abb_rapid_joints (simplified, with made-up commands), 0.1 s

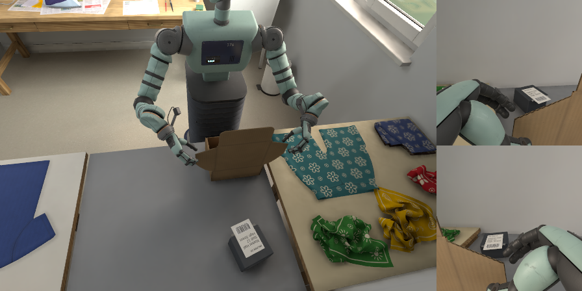R joints 35 31 1 105 79 -78 67, 577 -178 1003, 13 78 -61, 99 -10 8, 40, tips 13 13 104, 18 66 105, 4 66 105. L joints 35 27 6 105 79 -85 66, 577 185 1003, 13 -78 -61, -99 -11 -8, 40, tips 13 -13 104, 18 -66 106, 3 -66 106. Torso joints 236. Base. Camera 1049 -219 1704, -58 15 -80, 17 98 6
T_ROB_R: MoveAbsJ [34.5,31.4,1.3,105.0,79.0,-78.4,67.2], v10, fine, tool0;
T_ROB_R: g_MoveTo 40.2;
T_ROB_R: Set_thumb [12.9,12.8,104.2];
T_ROB_R: Set_index [17.7,65.8,105.4];
T_ROB_R: Set_middle [3.5,65.5,105.4];
T_ROB_L: MoveAbsJ [34.5,26.6,6.3,105.0,79.0,-84.8,65.8], v10, fine, tool0;
T_ROB_L: g_MoveTo 40.0;
T_ROB_L: Set_thumb [12.7,-13.2,104.3];
T_ROB_L: Set_index [17.5,-65.8,105.5];
T_ROB_L: Set_middle [3.1,-65.8,105.7];
Set_torso [235.6];
Set_base [0.0,0.0,0.0];

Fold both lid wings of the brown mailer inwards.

T_ROB_R: MoveAbsJ [34.2,29.1,-0.4,104.9,75.3,-76.8,67.0], v150, fine, tool0;
T_ROB_R: Set_thumb [13.0,12.6,104.2];
T_ROB_L: MoveAbsJ [33.9,24.2,4.7,105.1,75.4,-82.9,65.2], v150, fine, tool0;
T_ROB_L: Set_thumb [12.8,-12.9,104.3];
